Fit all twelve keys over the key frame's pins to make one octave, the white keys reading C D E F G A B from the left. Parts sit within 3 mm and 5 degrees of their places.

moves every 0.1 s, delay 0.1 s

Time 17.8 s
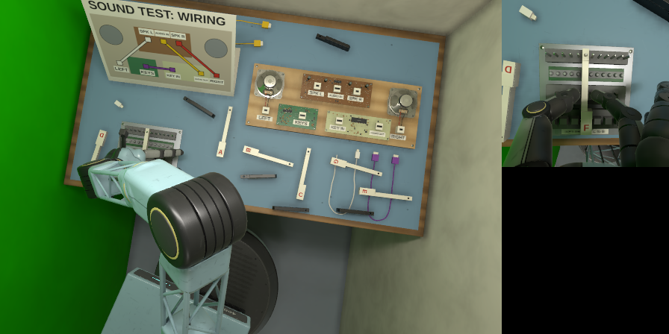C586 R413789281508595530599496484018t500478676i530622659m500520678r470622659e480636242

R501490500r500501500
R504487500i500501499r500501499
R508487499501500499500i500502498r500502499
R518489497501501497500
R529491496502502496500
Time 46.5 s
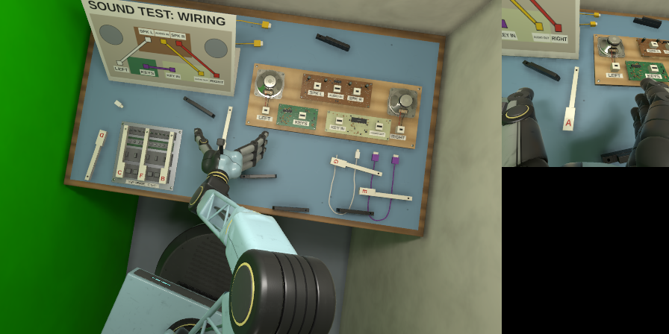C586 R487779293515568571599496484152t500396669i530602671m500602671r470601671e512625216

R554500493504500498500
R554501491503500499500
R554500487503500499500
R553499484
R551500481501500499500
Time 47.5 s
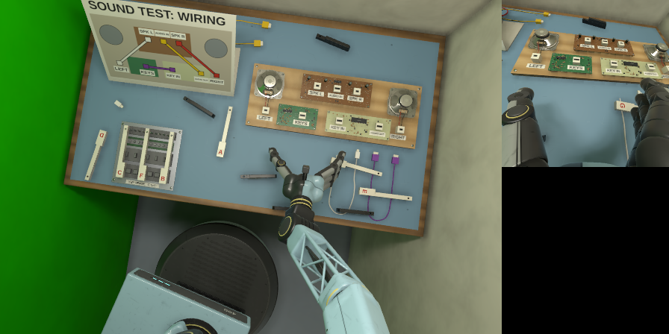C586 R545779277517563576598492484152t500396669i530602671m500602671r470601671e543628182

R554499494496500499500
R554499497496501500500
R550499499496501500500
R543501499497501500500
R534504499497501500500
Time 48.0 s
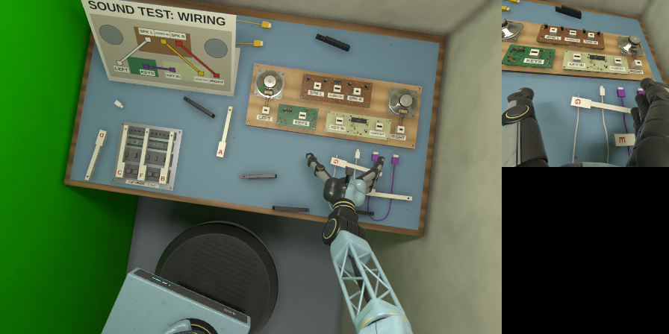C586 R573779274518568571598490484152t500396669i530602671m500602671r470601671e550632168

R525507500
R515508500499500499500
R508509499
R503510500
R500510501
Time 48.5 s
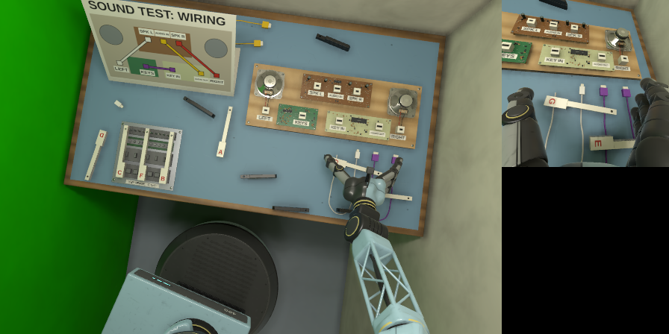C586 R586783273519570569598490484152t500396669i530602671m500602671r470601671e556637165

R500505500
hold
hold
hold
R498505500
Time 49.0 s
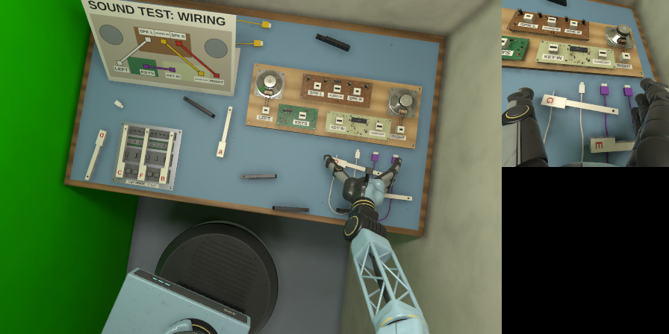C586 R586785273519570569598489484152t500396669i530602671m500602671r470601671e557639166

R496510499499500500500
R497514499
R499514500
R500513500
R500509499
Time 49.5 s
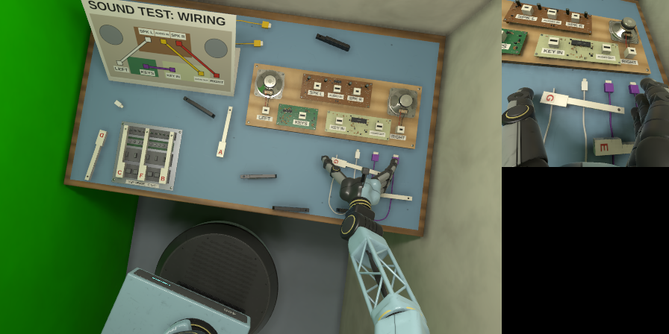C586 R585791273519571568598489484152t500396669i530602671m500602671r470601671e559642169

R499504499
R499501500
hold
hold
Rt500505503i500498501m500498501r500501500
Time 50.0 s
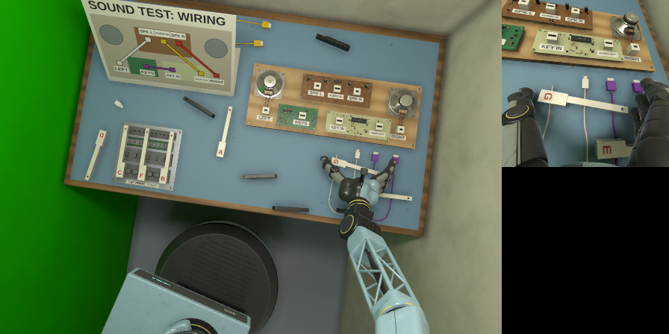C586 R585793273519571568598489484152t500396669i530602671m500602671r470601671e560643170

Rt500508505i500495504m500494504r500497503
Rt500508504i500492505m500491505r500494504
Rt500507504i500495503m500495503r500490506
Ri500494503m500495503r500495503
Rm500496502r500496502
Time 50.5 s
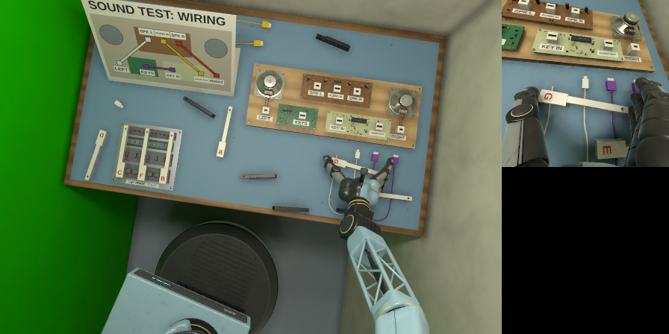C586 R585793273519571568598489484152t500404674i530595676m500595676r470595675e560643170

Rt500500499i500499501m500499500r500499500
Rt500501500m500501499
R500499500t500503501i500498501m500499500r500496502
R500495500
R500489500t500503502i500497501m500498501
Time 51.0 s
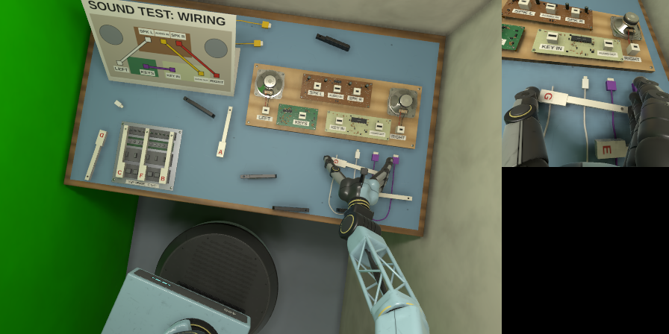C586 R585793273519571568598489484152t500405674i530592677m500592677r470595675e560643170

R499486500t500503502m500499501
R498484500501500500500m500499501r500496502
R489481500t500504502i500499501
R478479500502500500500m500499501e482480501
R463483501504499499500e480480509
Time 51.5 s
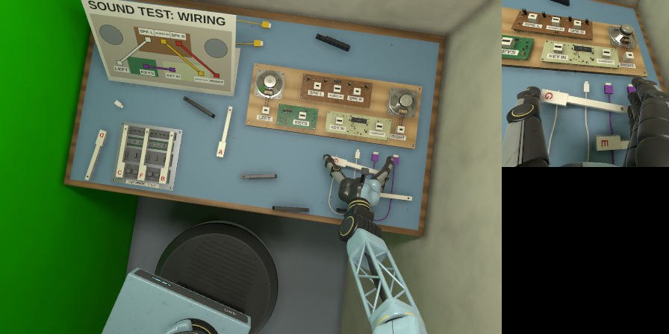C586 R581784273519570569598490484152t500406675i530590678m500590678r470595676e556638168

R453489502506499499500e483485514
R448495502506500499500e486490518
R446499502505499499500e491496520
R447501502505494500500e498502514
R450501501505490500500e505506505
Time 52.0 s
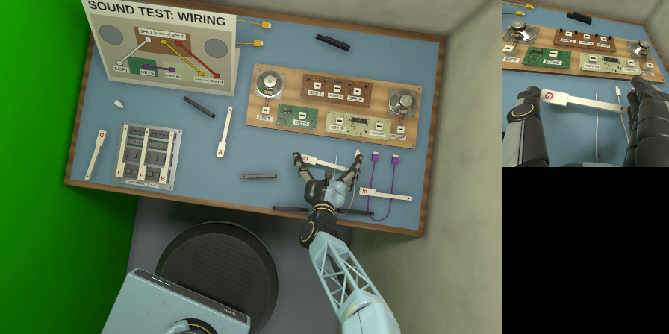C586 R555780274519563575598489485152t500406675i530590679m500590678r470595676e547630175

R452501501505486500500e510510497
R452501502504482500500e514513492
R453501502503481501500e516514490
R453500501503481501500e515514492
R452500502503480501500t500503501r500494503e514514494
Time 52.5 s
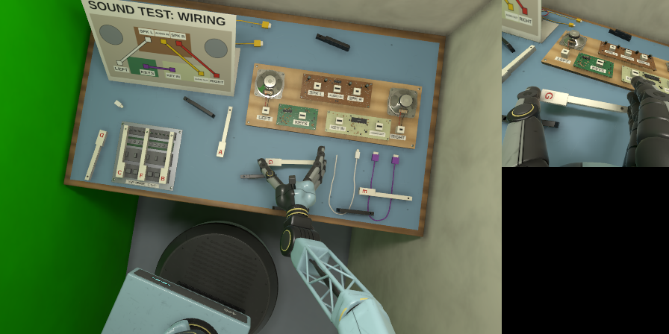C586 R529780275496557582599489512152t500406675i530589679m500590679r470595676e551634176

R452501503502480501500
R452501503501480501500
R452500502501480501500t500502501r500495502
R452500502500480501500
R452500503499481501500t500502501r500496502
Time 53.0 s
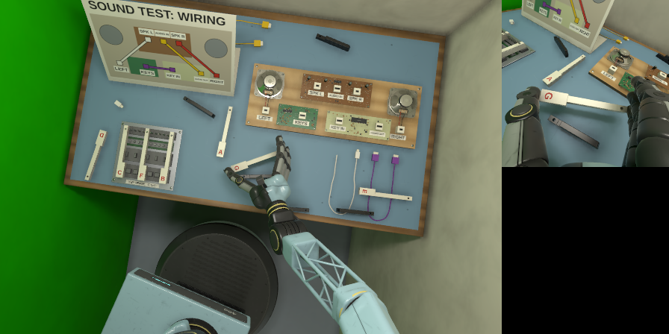C586 R501780276467555577588489546152t500405675i530589679m500590679r470595676e556640176

R452500504499481500500r500497501
R451500504499481500500t500502501i500501499m500501499
R451500503498480499500e508518515
R451500503498481498500e509520516
R454500504498482497500e504517520
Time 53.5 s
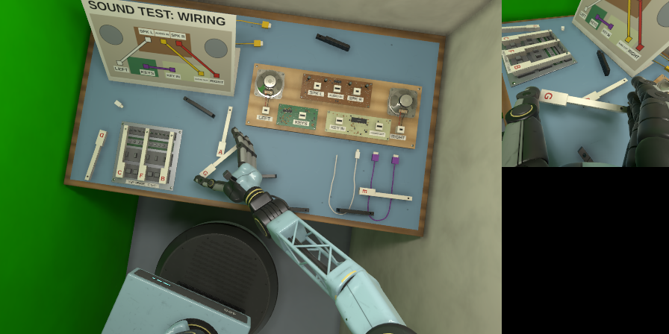C586 R474780277443557559567490574152t500405675i530590678m500590678r470595676e560648183

R457500504498484498500e492506529
R458500503498484497500e480494537
R457500503498484497500e471488541
R456500503498484497500e464484543
R456500503498484496500e457482544
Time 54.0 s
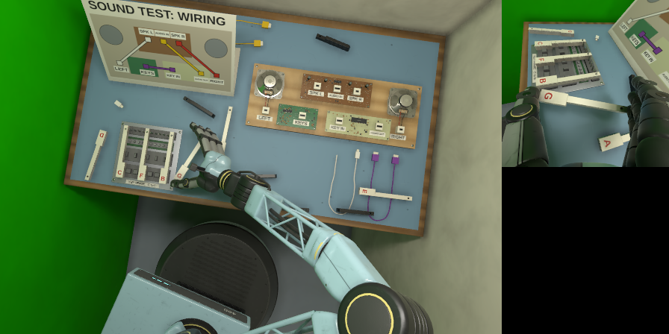C586 R450780279431562538541490591152t500405675i530590678m500591678r470595676e553649199

R455499503498484495500e454482542
R457499503498484495500e454484538
R460499503499485496500e454486533
R467499503499488496500
R474500501500491497500
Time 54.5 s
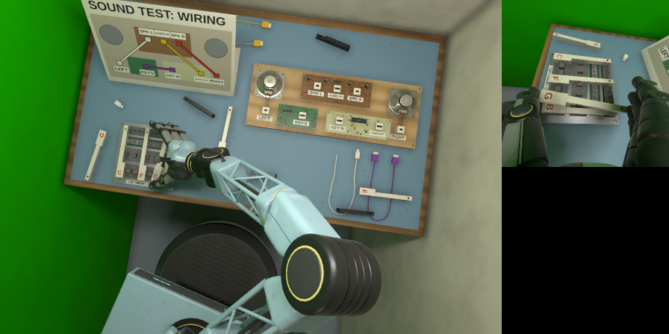C586 R427780280428568516513490599152t500405675i530590678m500591678r470595676e530641221

R482500500500494498500
R489501501500496498500
R492504501500497499500
R492506500500498499500r500498501
hold
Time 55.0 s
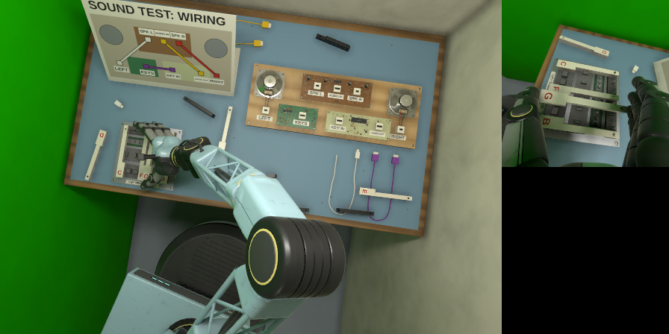C586 R419781280430571509503490599152t500405675i530590678m500591678r470595676e516637228

hold
R500499500500500500500r500497501
hold
R500500500
R501501500500500501500t500503501
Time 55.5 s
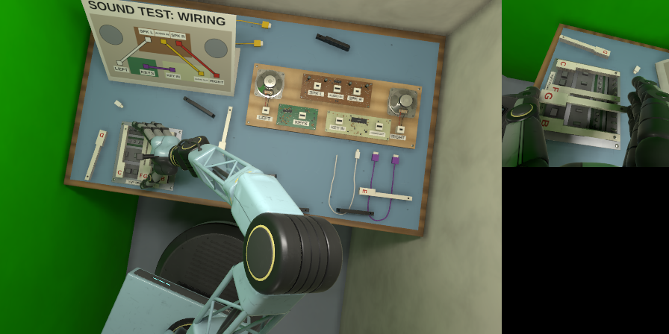C586 R418782280430571509502490599152t500405675i530590678m500591678r470595676e515638229

R502502500500499503500t500504502i500499501m500499501r500497502
R502502501500499504500r500496502
R502502500500500503500r500495502
R501503500i500499500
R500503500r500496502
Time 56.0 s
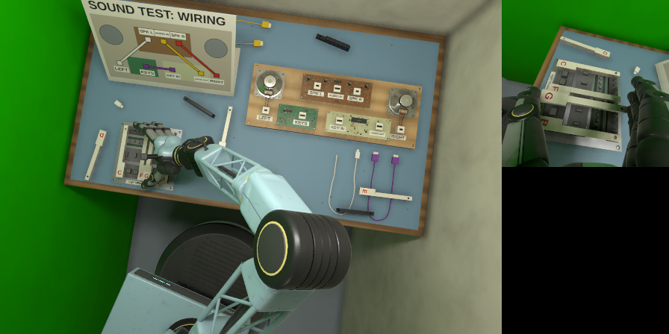C586 R419783280427568508502490600152t500406675i530590679m500590678r470595676e519641230

R500503500
R500504500
R501505500
R500506500t500502501e507508503
R500506500i500501500e507508503
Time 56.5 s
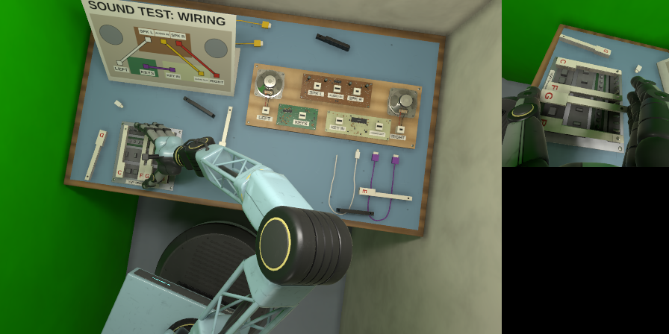C586 R419785280427568508502490600152t500406675i530589679m500590678r470595676e520643231

R500505500
R500505500m500501500r500497501
R500505500t500502501
R500504500
R500503500
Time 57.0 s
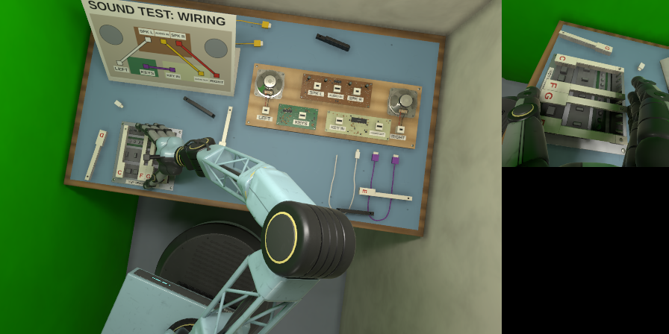C586 R419788280427568508502490600152t500405675i530590678m500591678r470595676e523647233

hold
hold
hold
Rt500501501r500499501
Rt500499500r500501500
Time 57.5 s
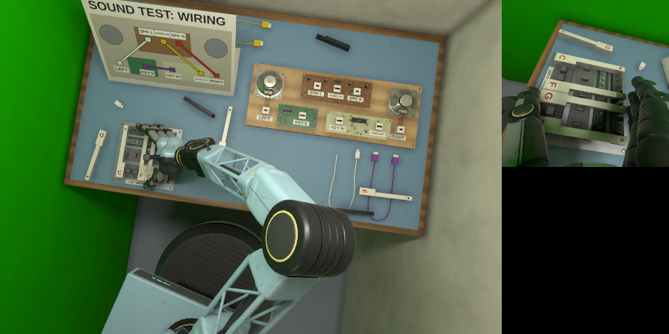C586 R419789280427568508502490599152t500405675i530590678m500591678r470595676e523648233

Ri500501500m500501500
Rt500499499i500501499m500501499r500501499
Ri500502499m500502499r500501499
Rt500498498i500502498m500502498r500502498
Rt500495496i500506496m500506496r500505496
Rt500492495i500509494m500509494r500507495
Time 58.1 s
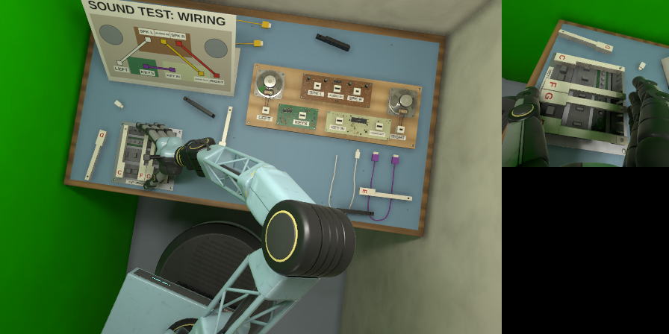C586 R419789280427568508502490599152t500404674i530592677m500593677r470596675e523648233

Ri500508495r500505497
Ri500505497r500502499
hold
hold
hold
Rt500501500i500501500
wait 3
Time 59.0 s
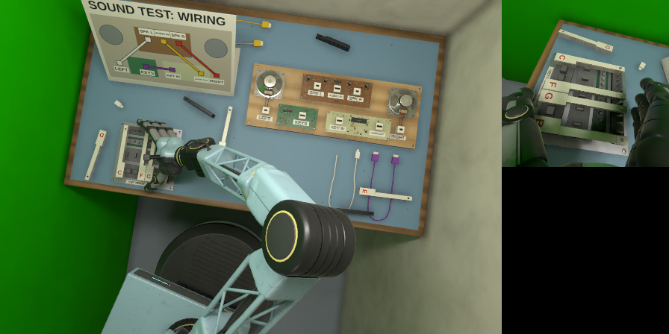C586 R419789280427568508502490599152t500397669i530602672m500602671r470602671e523648233

hold
R500498499
R499496499501500500500
R498496499502501500500
R498497498
R497497498501502500500
R496498499502502500500
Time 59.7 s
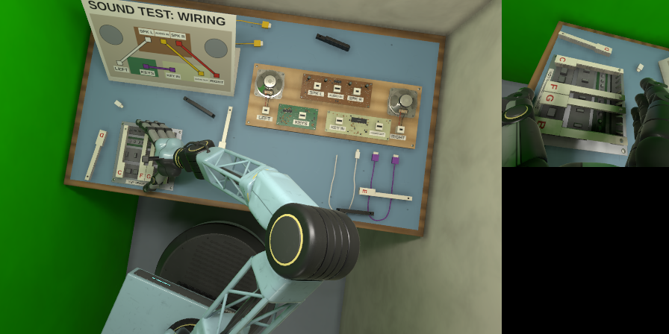C586 R418787280427568510503489599152t500397669i530602672m500602671r470602671e524648232

R491497498503503499500
R485496496504505498500
R474494497503507495500
R462493499501507491500
R457494502498505490500
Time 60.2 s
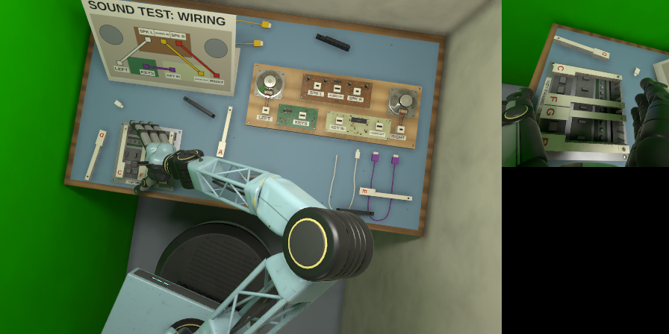C586 R411785279431570519510483598152t500397669i530602672m500602671r470602671e532655231

R461496503497503491500
R467497503497503491500e444474516
R467498502497502491500e447480514
R463502501497502491500
R460505500497503491500
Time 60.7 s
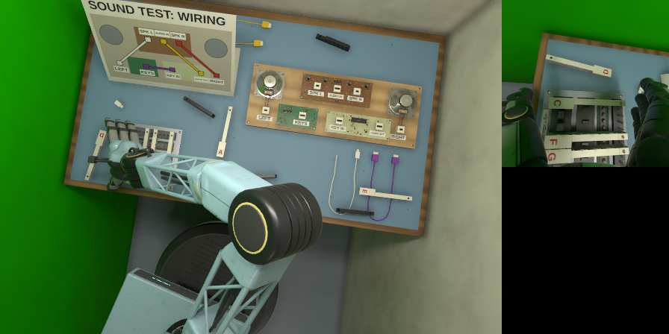C586 R392784280445582519514486598152t500397669i530602672m500602671r470602671e507645241

R463506500498503492500
R469505500498502493500
R478502500497501495500
R486499501497500497500
R492498501498499498500
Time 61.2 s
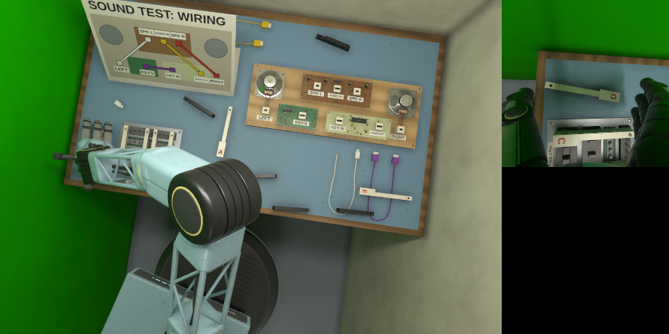C586 R374787280458589516517490598152t500397669i530602672m500602671r470602671e485646249

R494499500498499499500
R495499501
R496499501499500499500
R496499500499500499500
R495499500499500499500
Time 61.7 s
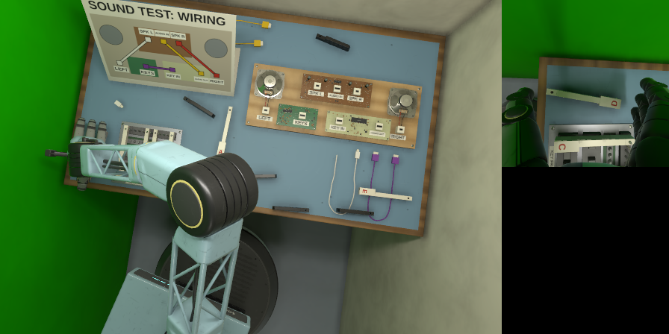C586 R371786281460591513516493599152t500397669i530602672m500602671r470602671e484649252

R497499501499499499500
R499499500
R501499500500500500500
hold
R500501500
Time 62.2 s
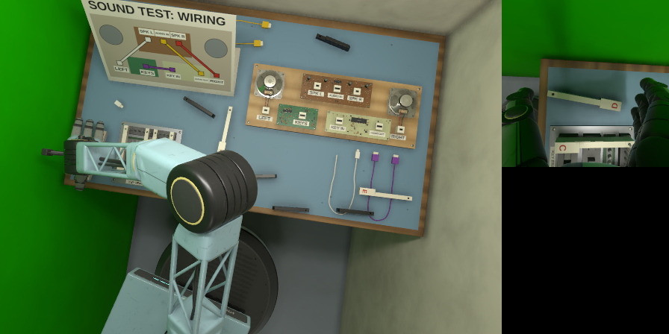C586 R369786281461591511515494599152t500397669i530602672m500602671r470602671e484650252

R501505501
R501509502
R501513502
R501515501
R501513500
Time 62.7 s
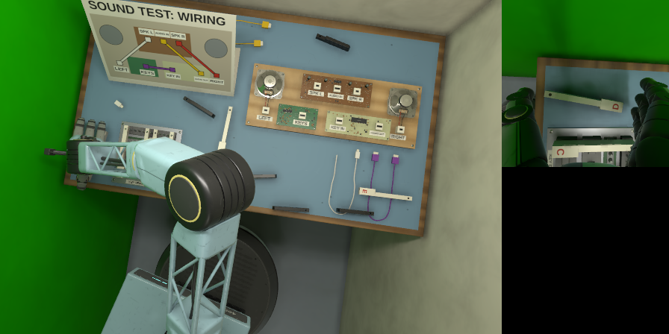C586 R370790282461591511515494599152t500397669i530602672m500602671r470602671e483652254

R500508499
R500504500
R500501500
hold
hold
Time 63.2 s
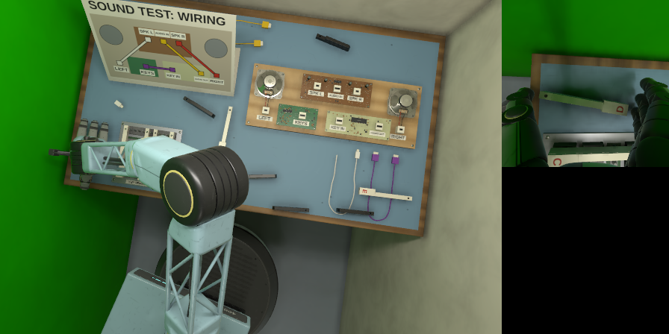C586 R370794282461591511515494599152t500397669i530602672m500602671r470602671e481653255

Ri500497501m500498501r500498501
Rt500504503i500494504m500495504r500494504
Rt500507504m500491505r500491505
Rt500507505i500496503m500494504r500495504
Rt500505503i500494503m500494503r500495503
Rt500505503r500496502
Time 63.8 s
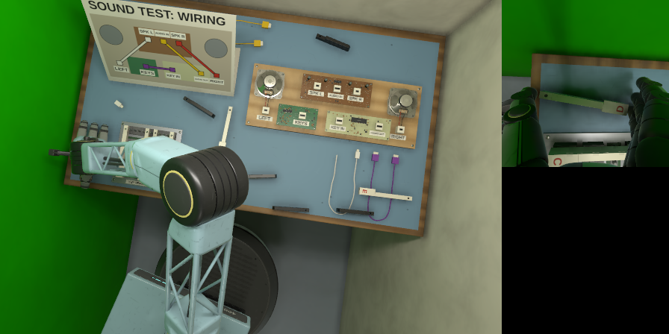C586 R370794282461591511515494599152t500401673i530596675m500595676r470595676e480653255

hold
Rt500504502m500498501
Ri500499501r500497502
R500497500i500499501r500496502
R500494500r500495502
R500492500t500503501i500498500m500498500r500494502e505498498
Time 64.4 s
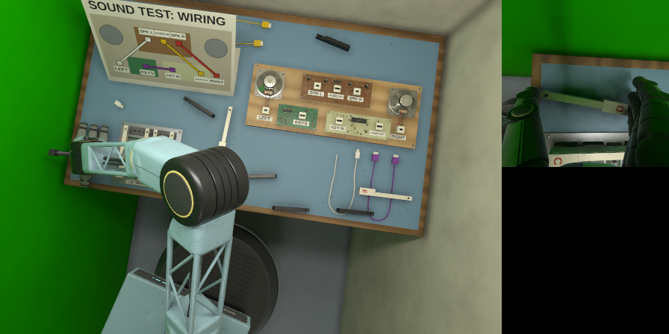C586 R370793282461591511515494599152t500405675i530592678m500591678r470594677e481653255

R501491500r500495502e506499498
R501488500499500500500i500499500e509498497
R502483501498500501500t500502501m500501500e515500497
R508478504495502503500i500501500e532509498
R514474507491503506500e549521498
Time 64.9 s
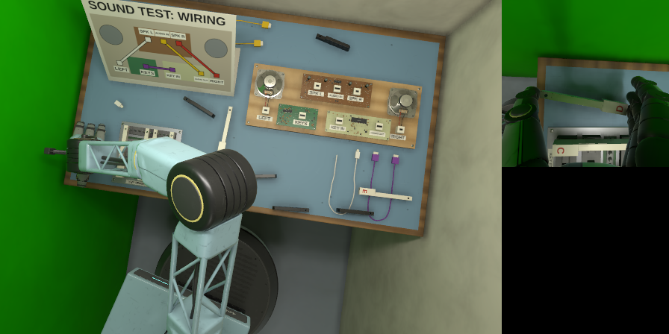C586 R370787282461591510515495599152t500405675i530590678m500589678r470594677e485651253

R519475509488505508500e560532498
R522478509487507510500t500502501r500496501e562539497
R523482508487508511500e559540494
R522484506487509512500
R520487505488511512500
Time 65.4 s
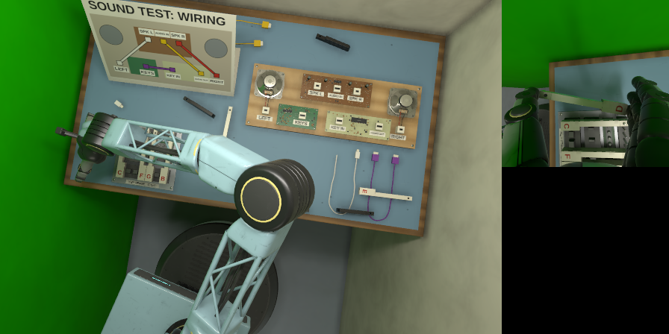C586 R380775285448585498525518595152t500404674i530590678m500590678r470593677e514666251

R518488504489512511500t500504502r500496502
R516490501489513510500i500499500
R515492499490514509500t500504502
R514493497492515509500e528510482
R513493497493515508500t500502501e523504482
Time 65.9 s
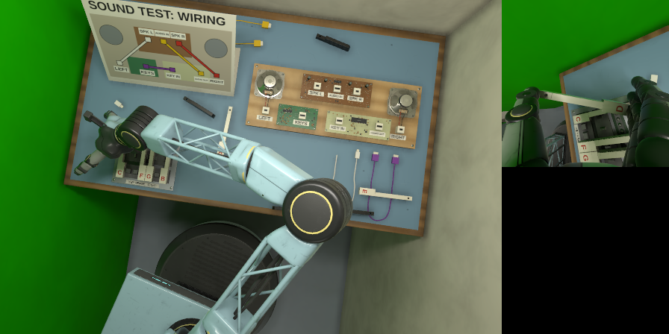C586 R389768287432573496540542581152t500405675i530589678m500590678r470594677e534677243

R512495497493516508500i500501500
R510496498493517507500
R509496498493517505500
R509496498494517504500r500496502
R507498496494517504500
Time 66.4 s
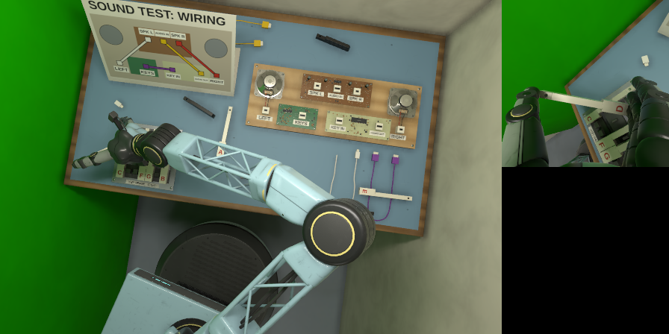C586 R395765286424564510556558559152t500405675i530590678m500590678r470594677e541671234

R505498496494517504500
R502498495494517503500
R500499495494518502500t500502501m500501500
R499500495495518501500
R499500496495518500500
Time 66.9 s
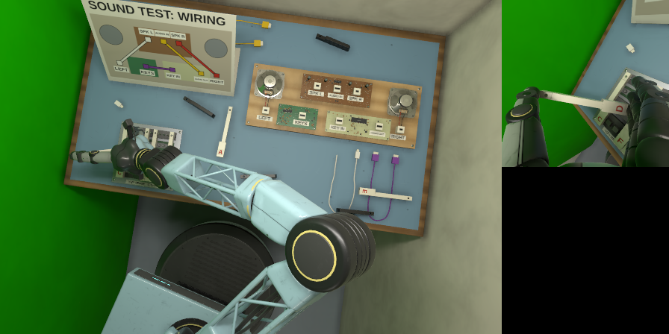C586 R397764284426561527567567532152t500405675i530590678m500590678r470594677e530649228

R499500497496519500500
R499500498497518499500e440456492
R500500499498512498500
hold
hold
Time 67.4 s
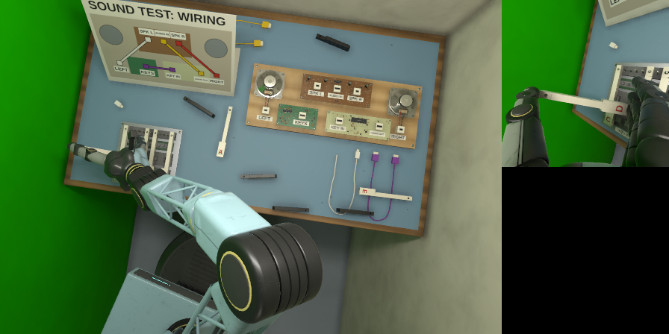C586 R397764283437564544573569505152t500404675i530590678m500591678r470593677e505628225

hold
hold
hold
R500502499499508499500
R499503499497515498500
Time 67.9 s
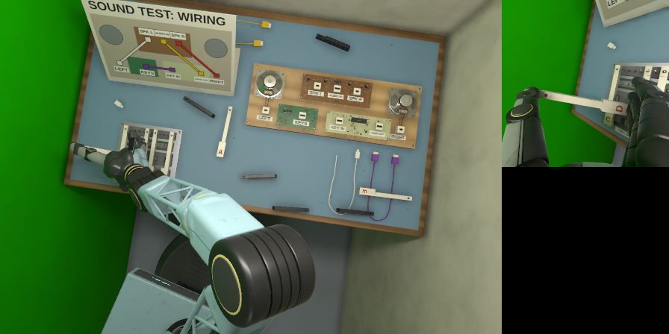C586 R397764283437564544573568505152t500404675i530590678m500591678r470593677e504627225

R496504499496518497500e451479495
R498504500496518496500e457485497
R498505499496518495500e461489498
R496505498496518495500e463492500
R496505498496518495500e466495501
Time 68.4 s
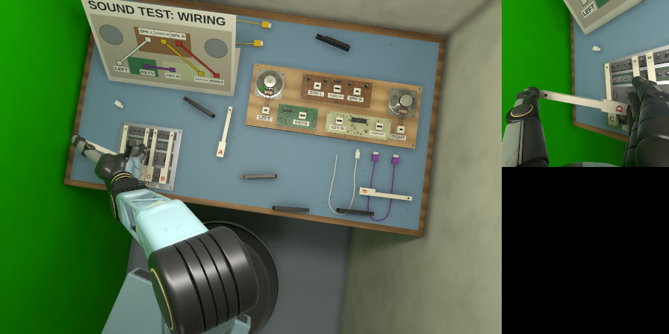C586 R396766283456570556574564478152t500404675i530590678m500591678r470593677e483619223

R498505498496518495500e466496501
R498506497496518495500e461495498
R498506498495518495500e458494495
R499506499494519494500e460496495
R501506500494519494500e465499498
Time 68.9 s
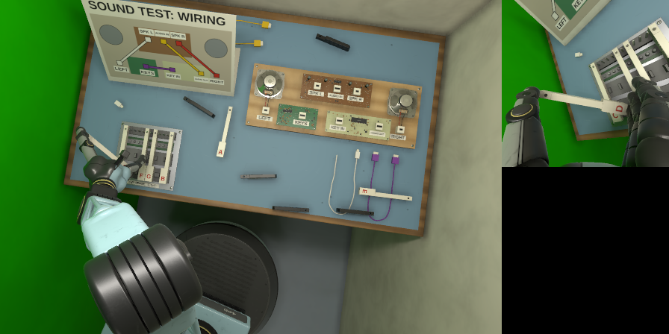C586 R395770282481577560566556450152t500404675i530590678m500591678r470593677e465616223

R502507500494518494500e470502501
R502507500493518494500
R503507501492517495500
R505507502492517495500
R506508502491516494500
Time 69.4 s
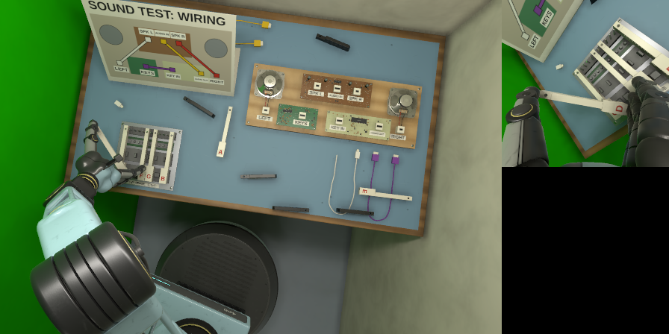C586 R397774282508585552550542424152t500404675i530590678m500591678r470593677e451618224

R506508501489515494500
R506508501488515495500
R506508502488515495500
R505507502488515495500
R506506503488514495500
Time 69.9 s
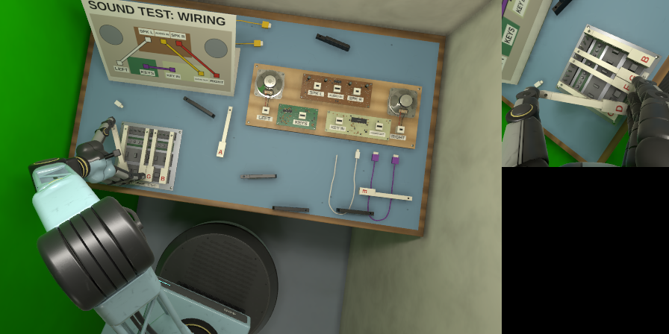C586 R401778283528591530529522407152t500404674i530590678m500591678r470593677e449625233

R506506503489513496500
R506506503490511497500
R504505502492509497500
R503503502494507498500
R502502501496505499500
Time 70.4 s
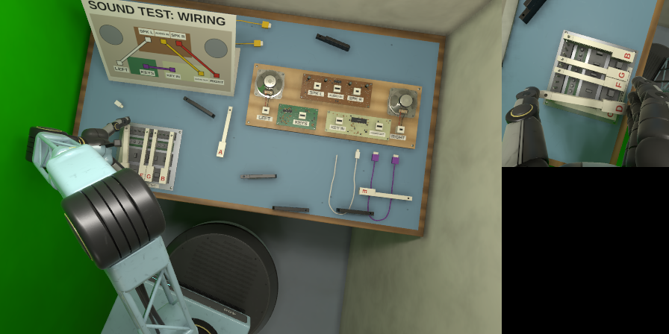C586 R404781283539592504508501400152t500404674i530590678m500591678r470593677e450635243

R502502501498503499500
R502502500498501499500
R501501500498501499500
R501500501499502500500
R500501501499502500500
